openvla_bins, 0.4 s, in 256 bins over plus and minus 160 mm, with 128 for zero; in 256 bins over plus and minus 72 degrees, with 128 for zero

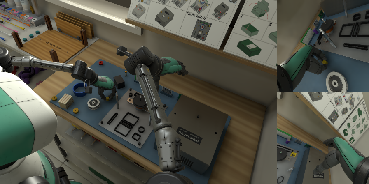R 101 -39 732, 20 61 77, 68 -65 33, 96, tips 15 -12 123, 21 106 124, 4 106 125, -13 107 122, -28 104 102. L -152 28 1018, -4 67 74, -95 21 -24, 9, tips 15 -33 124, 23 -57 125, 6 -56 124, -10 -40 61, -21 -40 55. Base. Camera 811, 4 -66 -75

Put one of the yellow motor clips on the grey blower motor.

128 128 128 128 128 128 255 128 128 128 128 128 128 128 128 128 128 128 128 128 128 128 128 125 124 128 128 128 0 128 126 128 128 128 128 128 129 128 128 127 126 128 128 126 128 128 128
